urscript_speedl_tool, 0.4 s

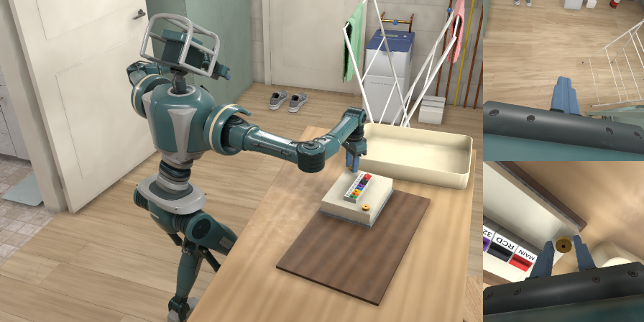R 351 1085 1647, 0 100 0, -34 0 94, 33. L -124 1020 2380, 47 68 57, 79 -2 -62, 0. Base. Camera 1173, -3 53 85, 100 5 0

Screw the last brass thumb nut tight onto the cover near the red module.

speedl(in_tool([0.000, 0.000, 0.002, 0.00, 0.00, -0.32]), a=5) # right
rq_move(227) # right
speedl(in_tool([0.000, 0.000, 0.000, 0.00, 0.00, 0.00]), a=5) # left
rq_move(255) # left
set_base([0.000, 0.000, 0.000])
